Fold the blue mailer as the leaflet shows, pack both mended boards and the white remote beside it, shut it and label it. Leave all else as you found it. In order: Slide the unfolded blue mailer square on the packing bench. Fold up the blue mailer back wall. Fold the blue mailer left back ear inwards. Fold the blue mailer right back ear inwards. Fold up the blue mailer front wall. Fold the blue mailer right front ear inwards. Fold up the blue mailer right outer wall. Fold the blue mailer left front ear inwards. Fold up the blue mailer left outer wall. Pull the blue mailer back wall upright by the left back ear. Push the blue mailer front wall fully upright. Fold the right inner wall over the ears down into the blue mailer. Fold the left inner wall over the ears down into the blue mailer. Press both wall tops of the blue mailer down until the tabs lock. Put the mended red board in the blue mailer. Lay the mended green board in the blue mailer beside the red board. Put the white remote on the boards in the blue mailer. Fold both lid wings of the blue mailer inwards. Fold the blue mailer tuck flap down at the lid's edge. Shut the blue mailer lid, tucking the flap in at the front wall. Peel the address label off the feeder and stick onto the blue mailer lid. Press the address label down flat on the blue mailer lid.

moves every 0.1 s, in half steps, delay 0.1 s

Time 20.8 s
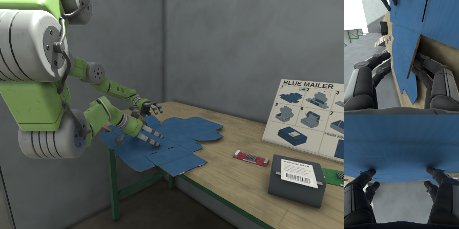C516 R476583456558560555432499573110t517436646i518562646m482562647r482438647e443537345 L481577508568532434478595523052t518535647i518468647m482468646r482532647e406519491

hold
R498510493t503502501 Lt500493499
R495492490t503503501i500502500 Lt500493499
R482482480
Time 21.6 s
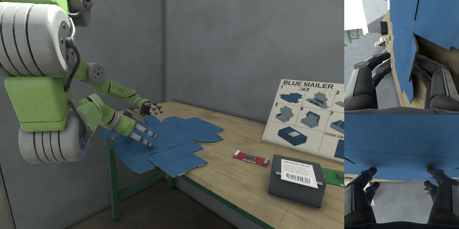C516 R469580448558561554432500573110t520438647i518564647m482562647r482438647e446536340 L481577508568532434478595523044t519528646i518468647m482468646r482532647e405520490

R478516479
R490524492 Lt500502500
R497524497
R499516497 Lt500502500
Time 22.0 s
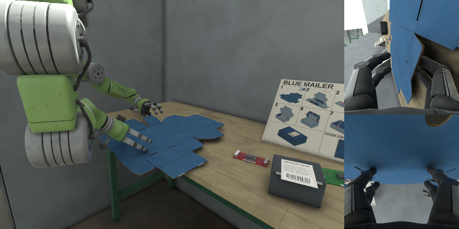C516 R464583445558561554432500573109t519437647i518562647m482562647r482438647e449536337 L481577508568532434477595523046t519530646i518468647m482468646r482532647e406519491

Ri500501500 Lt500502501
hold
hold
R501502498e497500501 L510500491500504500500e510504502
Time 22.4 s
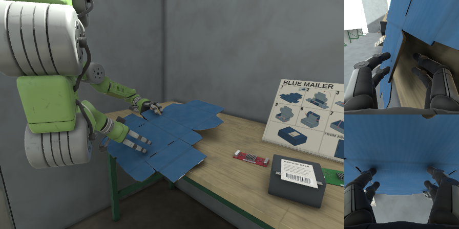C516 R464584444558561554432500573110t518437647i518563647m482562647r482438647e449536337 L481577508568532434478595523048t519532647i518468647m482468646r482532647e406519491

R501500498 L519498484500508500500
L524498481501510503500
Rt500500499 L526496482501510503500
L525498479502510501500
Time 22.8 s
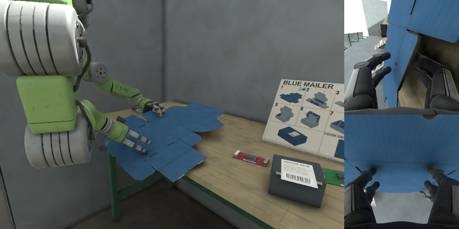C516 R464584444558561554432500573110t518437647i518563647m482562647r482438647e449536337 L484577505564533430478594525048t519532647i518468647m482468646r482532647e409519491

R500500500 L521498482502510501500
R500494500e499510502 L513498488
R500486500 L504498495
R502476501t500500501
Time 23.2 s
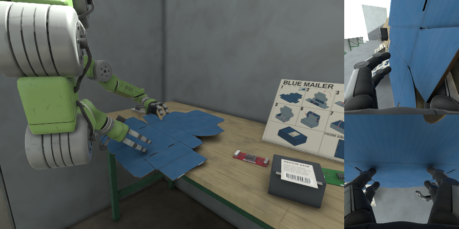C516 R464583444557561554432500573110t518437646i518563647m482562647r482438647e449537337 L488577502560534427479594527048t519532647i518468647m482468646r482532647e414517493

R505468504500502500500
R521478512500508500500 Lt499500499
R539492521500512500500
R551500530501514498500
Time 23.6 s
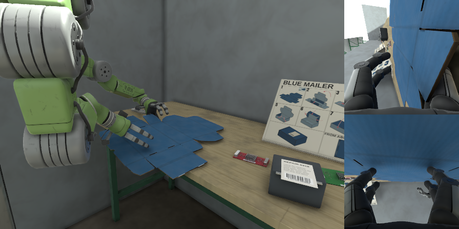C516 R468579446559562552434500575110t518437647i518563647m482562647r482438647e448537338 L488577502560534427479594526049t518533647i518468647m482468646r482532647e413517492

R551504530501514498500 Lt500499500
R534514519500510500500
R514522507
R503528499
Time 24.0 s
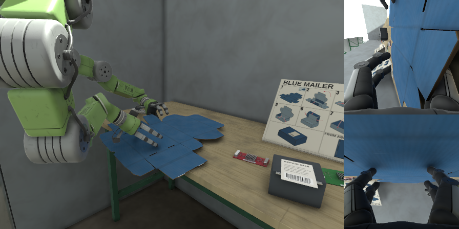C516 R476581452563562547441500580111t518437647i518564647m482562647r482438647e444539345 L488577503560534427479594526049t518533647i518468647m482468646r482532647e413517492

R501528496
R501528496 Lt501496500
R501526496
Rt502501500 Lt501493499
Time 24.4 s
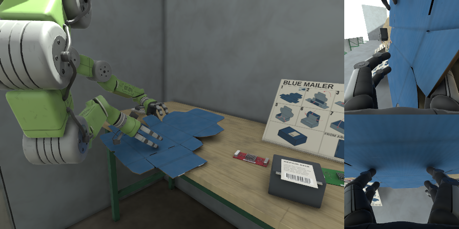C516 R476582452563561548441498581110t517436646i518562646m482562647r482438647e443540346 L488577502560534428479594527053t518537647i518468647m482468646r482532647e413517493

Lt501492499
L499496497503502499500t501491498
R501526496492500497500t503502501 L492492493513508488500t501490498e486526480
R501530496491500495500i500502500 L486486486524516475500t500490498e475542463
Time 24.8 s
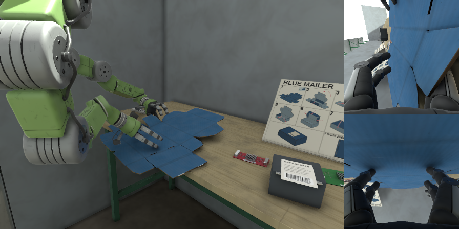C516 R476582452563561548441498581110t517436646i518562646m482562647r482438647e443540345 L488577502560534427481594529052t519536647i518468647m482468646r482532647e413517492

R501530496t503503501e501506509 L479482482531520467500t500490498e470540459
L475480480534520466500t500489498
Rt503504501i500503501 L473480481533520463500t501489498
L473482481531522462500t501488498
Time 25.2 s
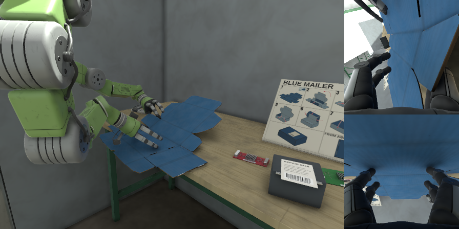C516 R476582452564561548440499580110t518435646i518562646m482562647r482438647e444540346 L484574499559537428508586551051t518534647i518468647m482468646r482532647e408525484

L473484481531522462500
Rt503505501i500504501 L471486481531520462500
L469488480529520462500
L468492482529520462500
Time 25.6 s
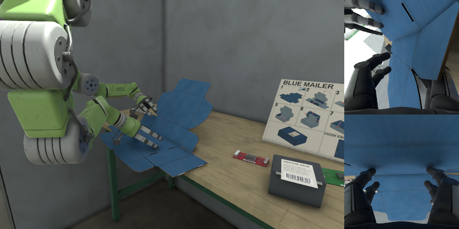C516 R476582452563561548440499580110t518436646i518562647m482562647r482438647e443540346 L479570495559538428538566565048t518532647i518468647m482468646r482532647e402531478

Ri500504500 L470496483528518464500
Rt503505501 L468498482528516464500
L468502482528516465500
L468504482528518465500
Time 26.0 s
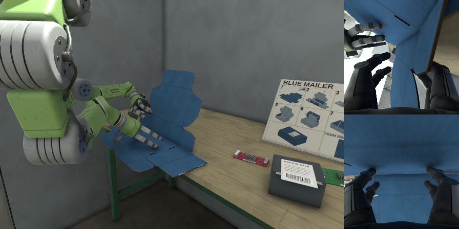C516 R476582452563561548440500580110t518436647i518562647m482562647r482438647e443540346 L473569491560537429560537570047t519531647i518468647m482468646r482532647e397536471

L468506484527516467500
Ri500504500 L468510484526516471500t501493498
Rt503505501 L468512484523514472500
Ri500505499 L470516484520514475500
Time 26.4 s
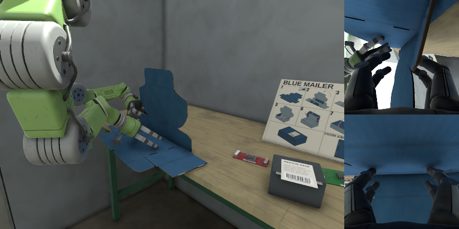C516 R476582452564560548440500580110t518437647i518563647m482562647r482438647e443540346 L468570487560537429574508567049t519533647i518468647m482468646r482532647e393539466

L468520484518512479500t500489497
L468524484518512481500t500492498i500503499m500502500r500497499
Rt502505501 L468528484514510484500t500488498i500512498m500512498r500487498
L470532484511510487500t500479496i500523493m500523494r500474493
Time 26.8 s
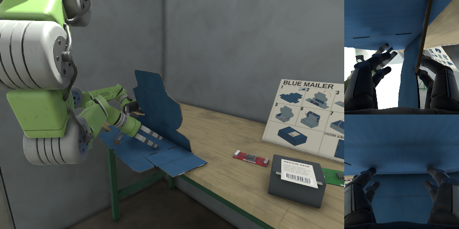C516 R476582452563560548440499580110t519437647i518563646m482562647r482438647e443540346 L463572485561536430578485560055t518540647i518469646m482468646r482535647e389542462

L476528489506506496500t500468492i500533487m500534487r500461486
Lt501466490i500529486m500529486r500459483
Ri500503501 L489522496t501473493i500514495m500514495r500471489
Ri500500501 Lt501487497i500498504m500504500r500495500
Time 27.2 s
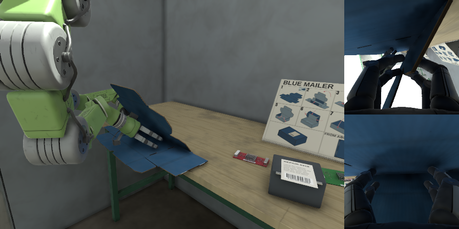C516 R476583452564561548440500580112t518437647i518565646m482562647r482438647e444540346 L460575483561537430579478557005t518523644i518502634m482493639r482509640e387544459

Ri500500501 Lt501493499i500488509m500500502r500502503
Ri500499501 Lt501496500i500486508m500497503r500507504
Lt501497500i500488506m500495503r500509504
Lt501499500i500490503m500494502
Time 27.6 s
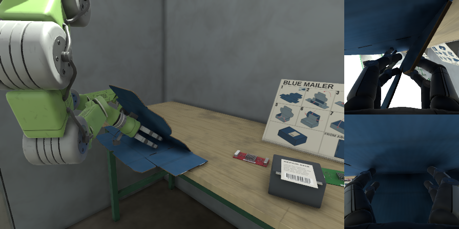C516 R476582452564561548440500580112t518436647i518564646m482562647r482438647e443540346 L459575483561537429579478557016t518524646i518491642m482489642r482511643e387544459

Rt503506501 Lt501500500i500493502m500494502r500505502
Ri500498501 Li500494501m500494502r500504501
Lt500502501i500489502m500489503r500510502
Lt500508501i500485502m500485502r500514501
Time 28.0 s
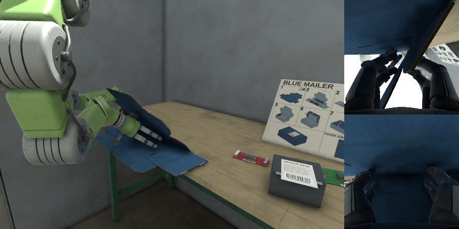C516 R476582452564560548440500580112t518436647i518564646m482562647r482438647e443540346 L459576483560537429579479557026t518525646i518483645m482482645r482518645e387544459

Rt503507501 Lt500510501i500487501r500513501
Ri500497501 Lt500508500
Lt501504500
hold
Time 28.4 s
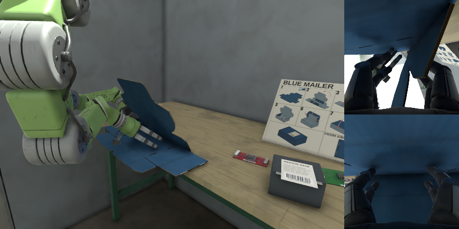C516 R476582452564560548440500580112t518436646i518564646m482562647r482438647e443540346 L459576483560537429579479557051t518536647i518469646m482469647r482531647e387544459

Lt501501500i500496500m500496500r500503500
Rt503508501i500496502 L498496499493492508500t500506499i500491500m500491500r500509500
L496486499483482517500t500512499i500486500m500486500r500514500
L506478502475476527500t500518498i500483500m500483500r500518500
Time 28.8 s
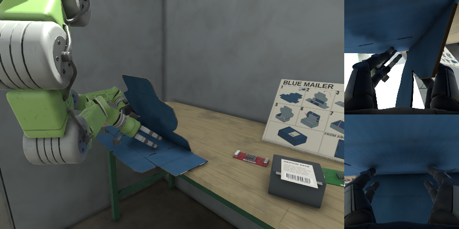C516 R476582452564561548440500580112t519436646i518564646m482562647r482438647e443540346 L459575483562537431578484561063t519543647i518464646m482464647r482536647e387544458

Ri500495502 L519476511469476533500t500521498i500481500m500481500r500519500
Rt503508501 L530476517464478540500t500523497i500481500m500481500r500519500
Rt503509501 L534478519461478543500t500510500r500516499
Ri500494502 L532482516461480541500t500500502r500512499
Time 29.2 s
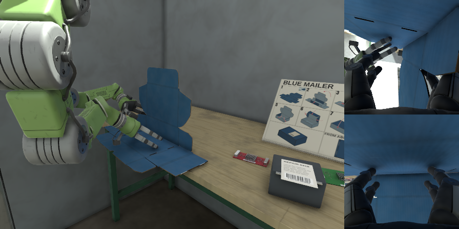C516 R476582452564560548440500580112t519436646i518565646m482562647r482438647e443540346 L463570484564537433566518573111t519568644i518442647m482442647r482559647e387542458

L527484512465482536500t500494503r500507499
L524486511471484532500t500495502r500501500
Ri500493503 L521488508475486527500r500498500
L520492510478488524500t500498500r500496500
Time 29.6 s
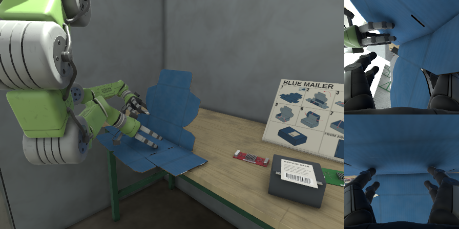C516 R476582452564561548440500580112t519436646i518564646m482562647r482438647e443540346 L468566487563537432548551572111t519564647i518438647m482438647r482567646e391538463

L519496511481490523500r500496500
L520500514482490521500
Rt502509502i500493502 L520502516482490519500r500498501
L520502516485490518500t499499500
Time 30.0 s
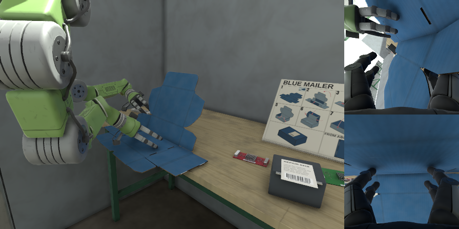C516 R476582452563561548440500580111t519437646i518564647m482562647r482438647e443540346 L472565489562537431533567566109t519563647i518438647m482438647r482563646e394536466

L519504513485490518500r500500501
Ri500492502 L505504521494492517500
L486504533505494517500
L468504552515496518500t500501500
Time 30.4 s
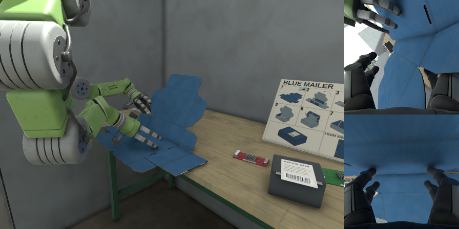C516 R476582452564561548440500580111t519437647i518564647m482562647r482438647e444540346 L474565492561540432521575563108t518562647i518438647m482438647r482563647e396534469

L457506563520496522500
L457506565521496523500t501501500
Ri500492502 L463506553518496520500
L476510542515492523500
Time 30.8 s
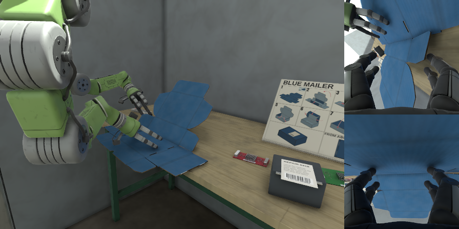C516 R476582452564561548440500580111t519437647i518564647m482562647r482438647e443540346 L465567505556557440508568573109t518563647i518438647m482438647r482563647e395530473

Rt502510502i500492502 L486512538516488532500
L491514541518482543500
L493518547522476551500
Rt502510501 L491520552524474556500
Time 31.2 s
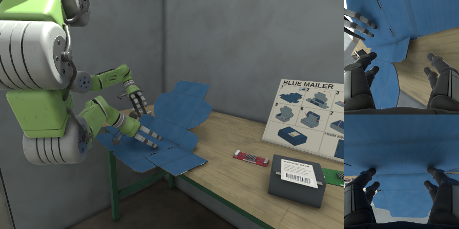C516 R476582452564561548440500580111t519437647i518564646m482562647r482438647e443540346 L461570513545576454484558580109t519563647i518438647m482438647r482563647e396528475

Ri500491502 L491522554526474557500
L491522554526474557500
L491524552525474558500
L493520548523476553500
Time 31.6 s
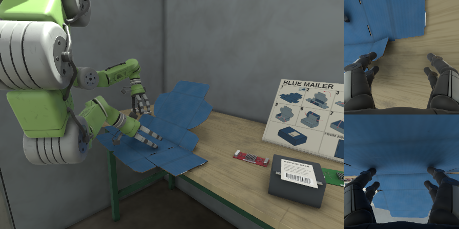C516 R476582452564561548440500580111t518437646i518564646m482562647r482438647e443540346 L458575525517595475450530581109t519563647i518438647m482437647r482563647e403524477

L495518541520480544500
L497512526513486528500r500500499
L500506511
Ri500490503
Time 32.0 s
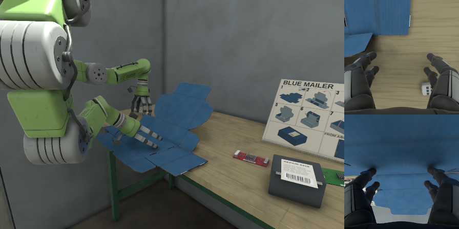C516 R476582452564561548440500580111t519437646i518564646m482562647r482438647e444540346 L456577532493599487435506576110t519563647i518437647m482437647r482563647e412520481

hold
hold
hold
Rt502509502 L501504503
L502506505
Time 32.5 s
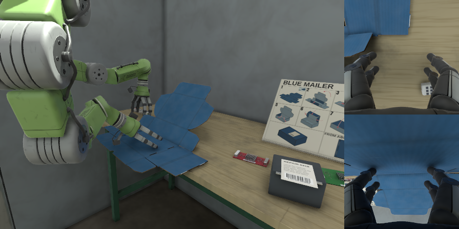C516 R476582452564561548440500580111t518437646i518564646m482562647r482438647e444540346 L456577532493599487435505576110t519563647i518437647m482437647r482563646e412520481

Ri500489503
L503504503
hold
hold
L511508498
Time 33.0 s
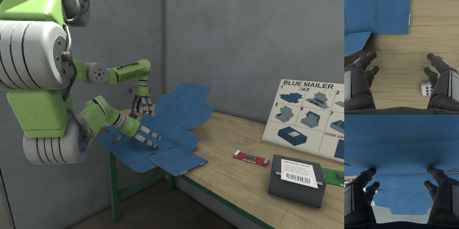C516 R476582452564561548440500580111t518437647i518563647m482562647r482438647e444540346 L456578533493599487435505576110t519563647i518437647m482437647r482563646e413520481

L521514491
L519508473500502496500
L510496457499500491500
Ri500489502 L487490448501500485500
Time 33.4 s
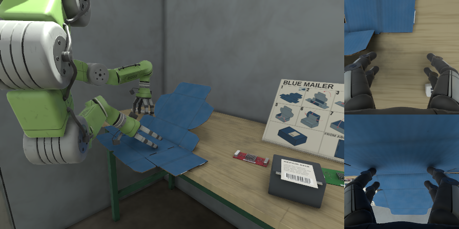C516 R476582452563561548440500580111t518437647i518563647m482562647r482438647e444540346 L459579530494599487436506576110t519563647i518437647m482437647r482563646e413520480

L469486450504500482500
L460488447508500479500
Rt502509502 L464486446510500478500
L473488441513500481500i500499500
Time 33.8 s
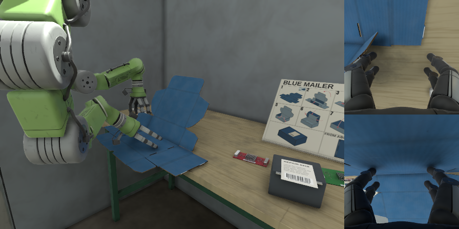C516 R476582452564561548440500580111t518437647i518563646m482562647r482438647e443540346 L454576519506599491437511577109t519563647i518438647m482437647r482563646e402528467

L482488438515500488500
L495492434515500493500
L505496434516498497500
L518506439514498503500
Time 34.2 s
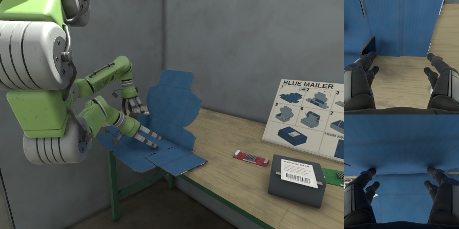C516 R476582452564561548440500580111t518436647i518563646m482562647r482438647e444540346 L450573506517598502438509578109t519563647i518438647m482437647r482563646e390535451

Rt502509501 L531514445513498505500
L543526454
L545534464503500503500m500497499
L547538477
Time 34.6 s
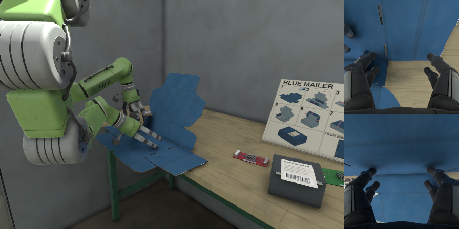C516 R476582452564561548440500580111t518437647i518563646m482562647r482438647e443540346 L455575494515598512436501577110t519563647i518437647m482439647r482563646e387537444

Rt502508501i500489503 L538534489m500497499
L511508498m500497499
L478480507
L454466521
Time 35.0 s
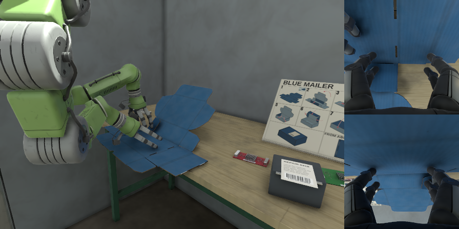C516 R476582452564561548440500580111t518437647i518563646m482562647r482438647e444540346 L462581491514598512436500577110t519563647i518437647m482437646r482563646e390538444

R506526496 L441466532
R502508494496500499500 L438472541497500503500
R501490492496496500500 L437482543496500505500m500501501
R505472487495494502500 L448492530495500509500
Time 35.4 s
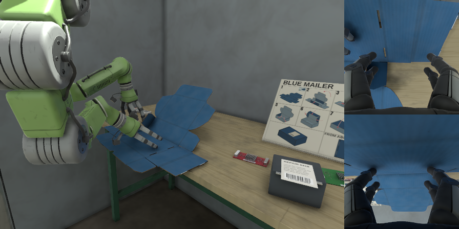C516 R476582452563561548440500580108t519439647i518563647m482562647r482438647e444540346 L450574496514598512436500577110t519563647i518437647m482436646r482563646e385537443

R513460483495494507500t500499500i500498500 L460498509495500509500
R532468471487496517500t499494499i500507498e479494488 L479506477495500509500m500501500
R555482461480498527500t498493499i500509498 L497514452492500510500
R578488450469500538500 L514528433492500510500
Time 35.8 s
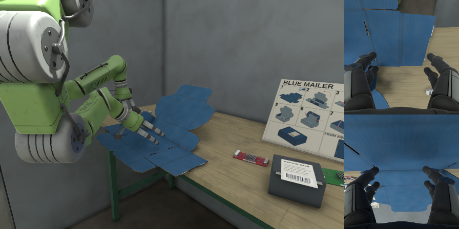C516 R479577448557567546437500578097t520442647i518555649m482562647r482438647e442538342 L442573499509599507436500577110t519563647i518437647m482437647r482563646e383535443

R596488444464502544500i500504499 L526534429492500510500
R603488440461500547500 L534542442
R608488440461500547500 L537542463
R612490435465500543500 L527540480
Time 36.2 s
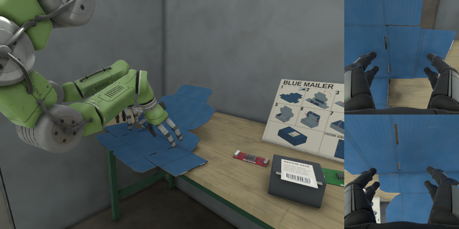C516 R497575436533590528437500577109t518437647i518562647m482562647r482438647e437535355 L447580485503600503436500577110t519563647i518437647m482437647r482563646e383535441

R615494432470500534500 L514532490
R610500434476500525500 L505526493
R601502439482502521500 L500524496
R589508462485502518500 L497524497
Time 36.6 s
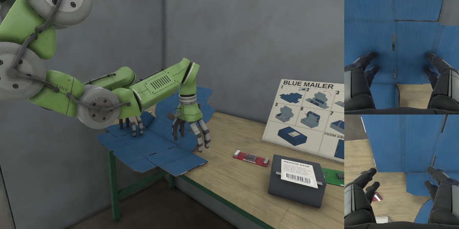C516 R520574423508599508436499577110t518437647i518563647m482562647r482438647e455528372 L451586483503600502437501577110t519563647i518437646m482437647r482563646e384537441

R578514491487502517500
R570522524490500515500
R564528545492500516500 Lt499498501
R557526549493500514500
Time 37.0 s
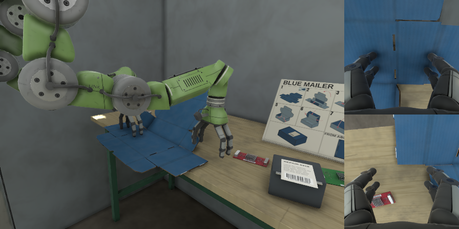C516 R536577419494600499437497577110t518437647i518563647m482562647r482438647e474522381 L451586482503600501437501577110t519564646i518438646m482437647r482563646e385537441

R544520542494502511500 Li500498501
R523510525 Lt499498501
R506504513 Lt499497501
R499502504501500498500 Li500497501
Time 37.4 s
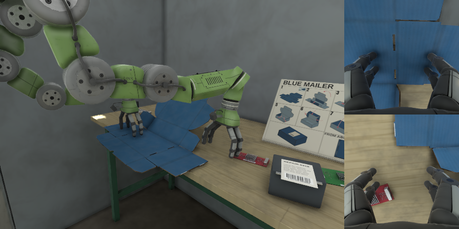C516 R546581426485599495437495578110t518437647i518563647m482562647r482438647e489516390 L451586482503600501437501577110t519564646i518438646m482437647r482563646e385537441

hold
Lt499497501
Re498518499 Le492508493
Lt499497501
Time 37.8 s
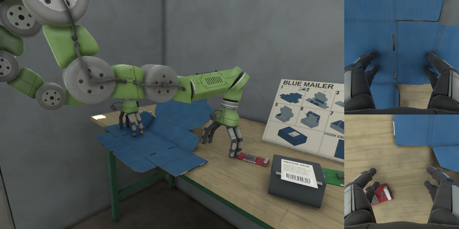C516 R546581426486599495437495578110t518437647i518563647m482562647r482438647e489517390 L451586483503600501437501577110t519564646i518438647m482437647r482563646e385537441

R499500502 Li500497500
hold
Li500496500
Lt499496501
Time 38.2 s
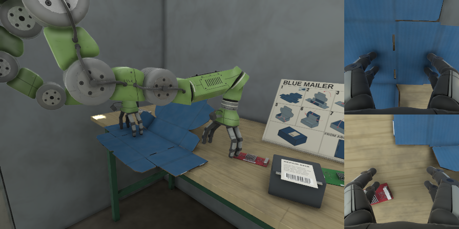C516 R546581427486599495437495578110t518437647i518563647m482562647r482438647e488519390 L451586483503600501437501577110t519563647i518437647m482437647r482563646e385537441

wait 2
R484498515502500501500
R467494526504500501500
R454488515507500498500
R448486496512500496500i500501500
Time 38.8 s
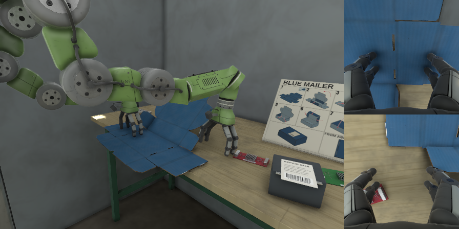C516 R541580430486599497437493578109t518437647i518562647m482562647r482438647e486519390 L451586483503600501437501577110t518563647i518437647m482437647r482563646e385537441

R445484482516500491500
R443484475519500490500
R441482476518500487500i500502499
R440482484516500485500i500502499
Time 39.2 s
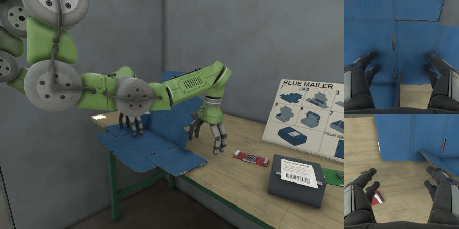C516 R530576426493599509437488577109t518437647i518562647m482562647r482438647e472524381 L451586483503600501437501577110t518563647i518437647m482437647r482563646e385537442

R438484494511498483500i500503499 Li500496500
R437488502506500483500
R438494513501500485500
R440500523497502486500 L498524495502500501500
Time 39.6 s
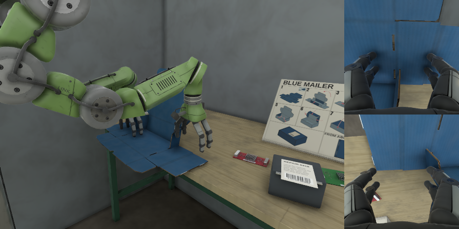C516 R517573425506598517436491576110t518437647i518563647m482562647r482438647e455529372 L451586483503600501436501577110t518563647i518437647m482437647r482563646e385537442

R447508534494502487500
R457516542493502491500
R467526548495500496500i500499500m500504499
R480534548
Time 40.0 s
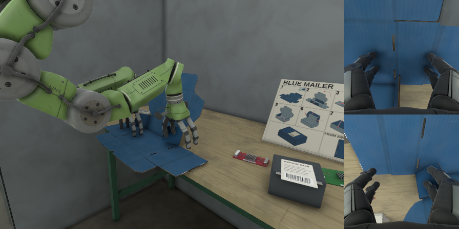C516 R507574432515598512436500577111t518437647i518564646m482560647r482438647e448530368 L451586483503600501436501577110t518563647i518437647m482437647r482563646e385537442

R490538545m500505499
R499532538
R501504509
R501478475500500500500m500502499
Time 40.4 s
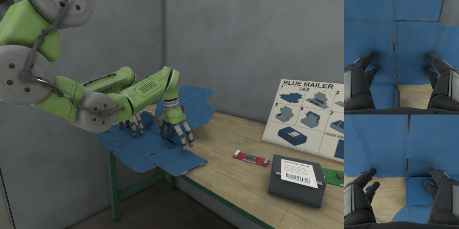C516 R505581440515598512436500577110t518437647i518563646m482563647r482438647e450532372 L451586483503600501436501577110t518563647i518437647m482437647r482563646e385537442

R504462444496500500500
R511460429491502501500
R520464424489502502500
R521472427486502503500m500499501
